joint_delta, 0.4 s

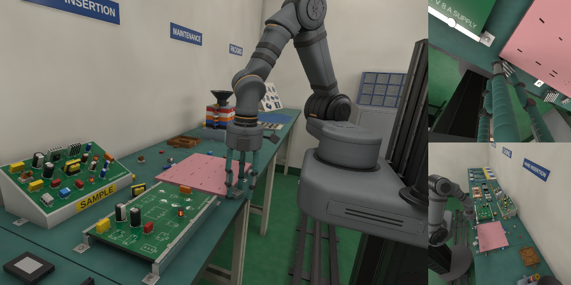R joints 69 -113 22 130 -9 32 -38, 316 44 22, 0 -1 -100, 96 -27 0, 50. Torso joints 662. Base. Camera 152 669 353, 36 -89 -28, -92 -39 5

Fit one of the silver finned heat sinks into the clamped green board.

R500500501500501498500489 B500500500
